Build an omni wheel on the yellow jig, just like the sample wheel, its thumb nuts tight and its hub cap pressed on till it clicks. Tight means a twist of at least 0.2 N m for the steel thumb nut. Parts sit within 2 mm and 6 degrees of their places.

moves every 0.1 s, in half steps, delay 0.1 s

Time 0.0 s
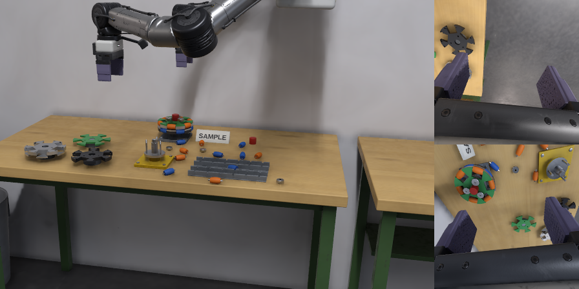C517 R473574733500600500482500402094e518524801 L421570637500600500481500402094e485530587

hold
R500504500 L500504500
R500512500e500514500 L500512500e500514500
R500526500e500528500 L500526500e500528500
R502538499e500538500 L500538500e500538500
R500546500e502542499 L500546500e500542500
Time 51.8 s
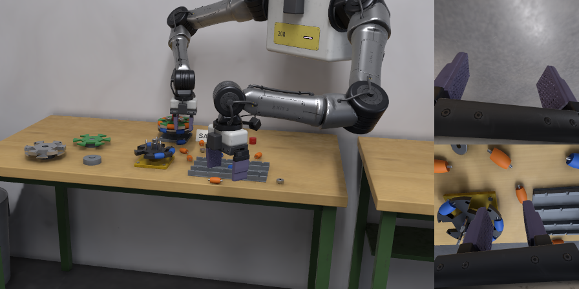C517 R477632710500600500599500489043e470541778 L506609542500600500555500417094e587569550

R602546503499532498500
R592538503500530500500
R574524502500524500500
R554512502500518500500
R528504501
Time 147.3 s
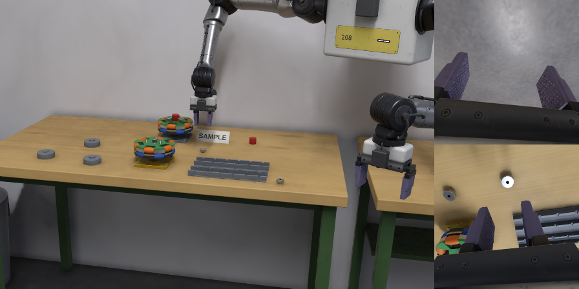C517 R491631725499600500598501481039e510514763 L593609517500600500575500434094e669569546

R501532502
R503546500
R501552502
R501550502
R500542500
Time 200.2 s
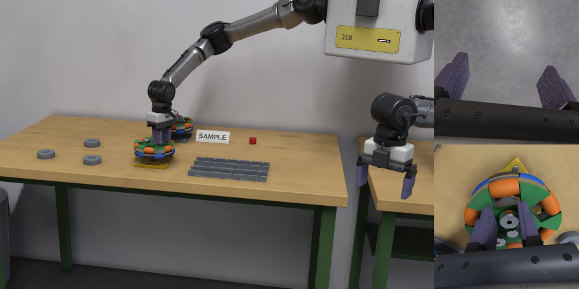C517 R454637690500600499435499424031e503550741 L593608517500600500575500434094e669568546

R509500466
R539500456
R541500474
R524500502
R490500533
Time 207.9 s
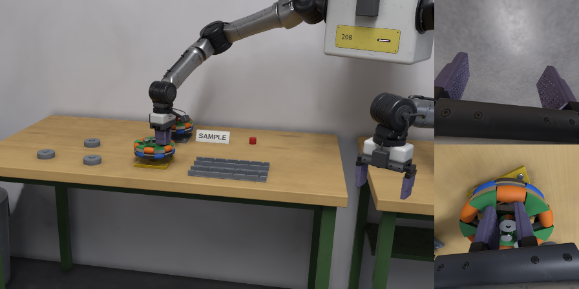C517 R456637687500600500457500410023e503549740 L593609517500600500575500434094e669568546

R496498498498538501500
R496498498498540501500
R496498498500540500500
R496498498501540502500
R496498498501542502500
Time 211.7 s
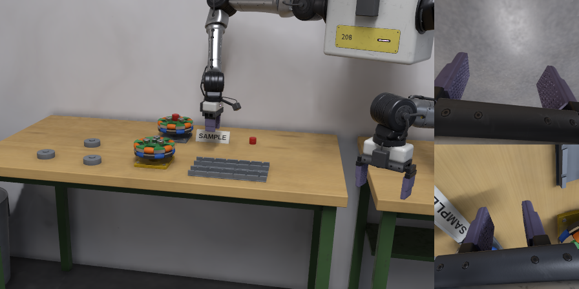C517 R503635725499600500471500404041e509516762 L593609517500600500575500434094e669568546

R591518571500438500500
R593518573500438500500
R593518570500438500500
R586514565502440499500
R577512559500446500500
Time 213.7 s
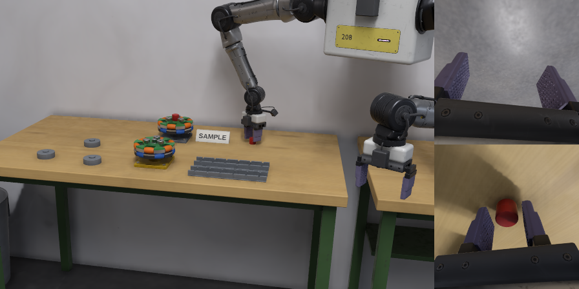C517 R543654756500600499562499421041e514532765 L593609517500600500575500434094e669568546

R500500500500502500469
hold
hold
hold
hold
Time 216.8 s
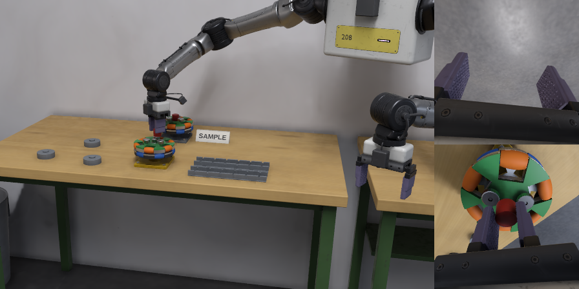C517 R449629695500600500561499421027e504546745 L593609517500600500575500434094e669568546

R495502496
hold
hold
hold
R498504501
R498508501
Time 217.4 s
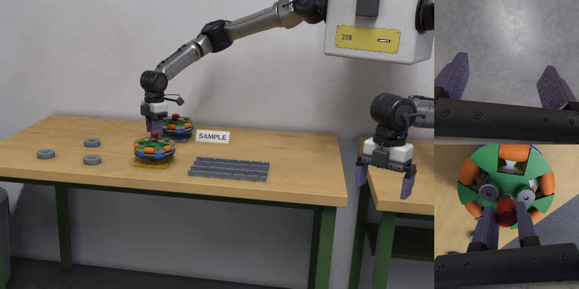C517 R448629694500600500561500421027e503548743 L593609517500600500575500434094e669568546

R500510500
R500510500
R500510500
R500510500
R500512500
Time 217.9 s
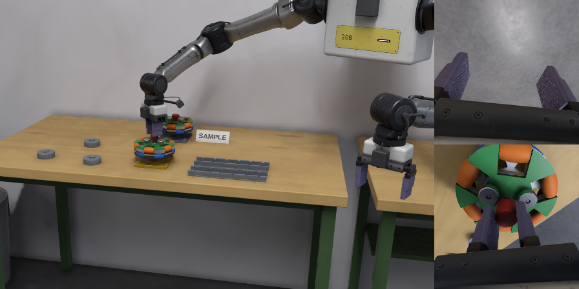C517 R448632694500600500561500421027e503549742 L593609517500600500575500434094e669568546

R500512500
R500510500
R500510500
R500510500
R501514502
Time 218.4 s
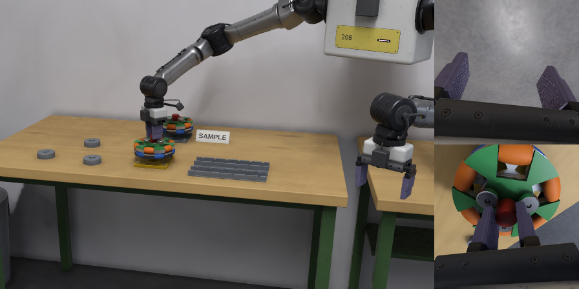C517 R448634694500600500561500421027e504551741 L593609517500600500575500434094e669568546

hold
hold
R501506502
R500502500
R500498500
R500496500
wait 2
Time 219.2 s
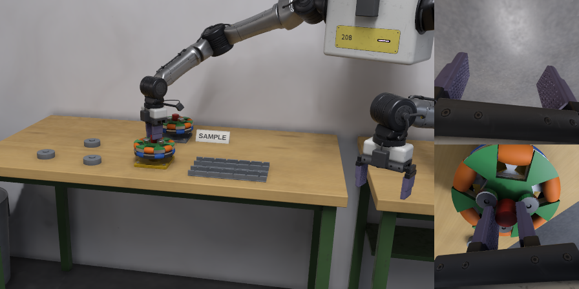C517 R448634694500600500561500421027e504551741 L593609517500600500575500434094e669568546

hold
hold
R500498500500500500515
hold
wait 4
R500498500
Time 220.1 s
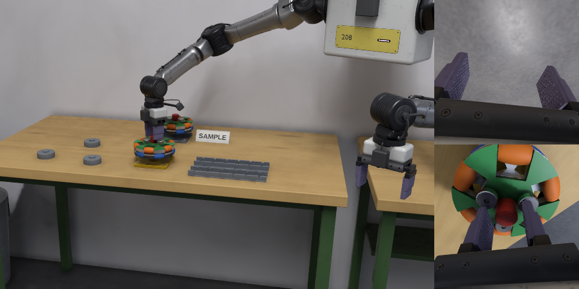C517 R448634694500600500561500421042e504551741 L593609517500600500575500434094e669568546

R500480500
R500460500500500500540
R498436501500500500540
R498418501500500500540
R498410501500500500535
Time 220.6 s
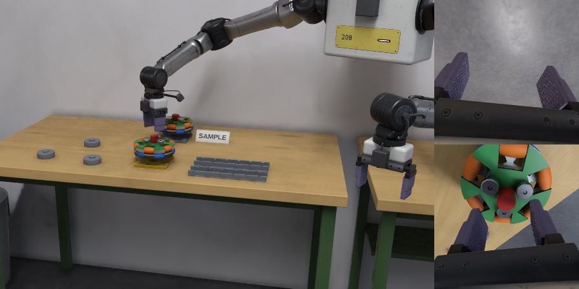C517 R448623694500600500561500421064e503546744 L593609517500600500575500434094e669568546

R500414500
R502430499
R502450499
R500474500
hold
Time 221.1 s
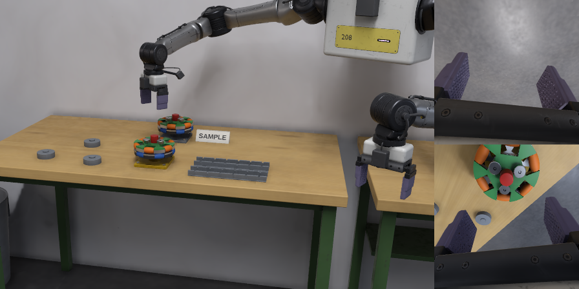C517 R448604694500600500561500421094e503535750 L593609517500600500575500434094e669568546

hold
hold
hold
hold
hold
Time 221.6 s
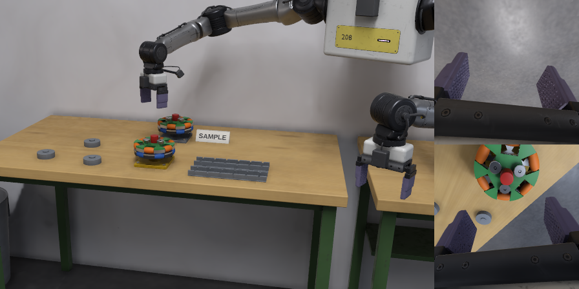C517 R448604694500600500561500421094e503535750 L593609517500600500575500434094e669568546

hold
hold
hold
hold
hold
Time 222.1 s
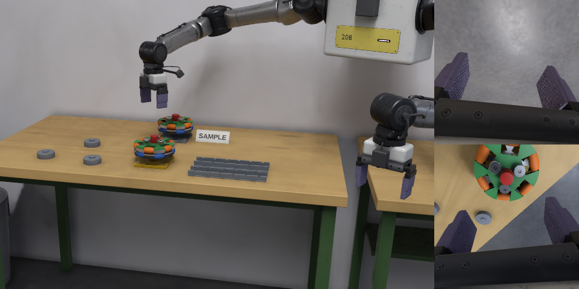C517 R448604694500600500561500421094e503535750 L593609517500600500575500434094e669568546

done
